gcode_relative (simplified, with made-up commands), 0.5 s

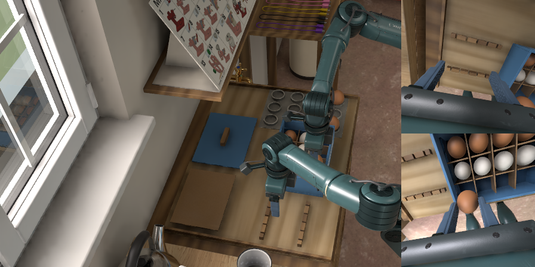R 436 -4 143, -1 0 -100, -20 -98 0, 39. L 539 144 140, 0 0 -100, -19 -98 0, 86. Base. Camera 513 1111 1428, 15 -68 -72, -99 -10 -11

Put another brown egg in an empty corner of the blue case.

T1 G91 G1 X-2.2 Y1.5 Z-53.2 A-0.1 B-0.5 C0.0 S37.7
